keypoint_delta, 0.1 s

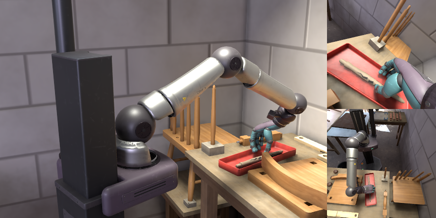R 368 554 1354, -8 99 -7, -63 1 78, 35, tips 15 23 124, 21 71 125, 4 75 127, -13 71 122, -27 73 109. Base. Camera 595, 0 27 96, 100 1 0

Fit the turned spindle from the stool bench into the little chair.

R453453489525500516533503510t500499500i500500500m500496499l500500500 B500500500
